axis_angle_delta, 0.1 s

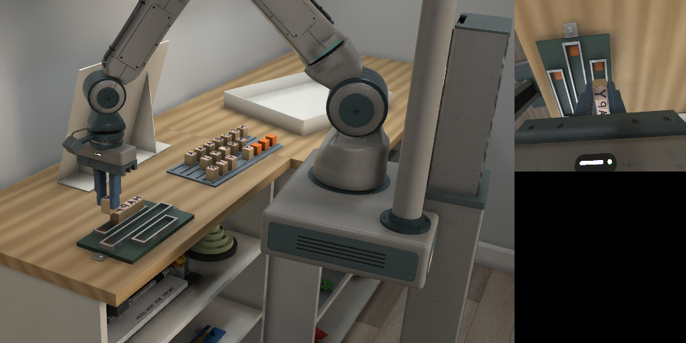R 495 201 875, 0 0 -100, 99 -13 0, 21. Base. Camera -176 1294 1505, 29 -87 -40, -94 -34 5

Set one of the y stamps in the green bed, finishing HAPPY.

position: -0.1 0.0 -0.7; gripper: 1.3
base: 0.0 0.0 0.0
